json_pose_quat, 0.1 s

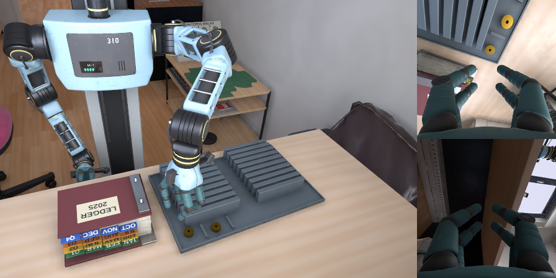R 267 -111 622, 98 15 13, -15 12 98, 16, tips 19 -16 131, 19 17 131, -19 16 131, -19 -16 131. L 617 164 866, 8 -10 -99, 86 50 2, 34, tips 19 25 131, 19 -25 131, -19 -25 131, -19 25 131. Base. Camera 1111 73 1438, -77 23 -59, 25 97 6
{"right": {"position": [0.267, -0.111, 0.622], "rotation": [0.530, 0.394, 0.527, 0.535], "gripper": 0.016, "thumb": [0.019, -0.016, 0.131], "index": [0.019, 0.017, 0.131], "middle": [-0.019, 0.016, 0.131], "ring": [-0.019, -0.016, 0.131]}, "left": {"position": [0.617, 0.164, 0.866], "rotation": [0.057, 0.497, 0.866, -0.024], "gripper": 0.034, "thumb": [0.019, 0.025, 0.131], "index": [0.019, -0.025, 0.131], "middle": [-0.019, -0.025, 0.131], "ring": [-0.019, 0.025, 0.131]}, "base": [0.000, 0.000, 0.000]}

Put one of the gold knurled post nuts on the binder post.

{"right": {"gripper": 0.017, "index": [0.019, 0.016, 0.131]}, "left": {"position": [0.629, 0.174, 0.838], "rotation": [0.066, 0.399, 0.914, -0.028], "thumb": [0.019, 0.024, 0.131]}}
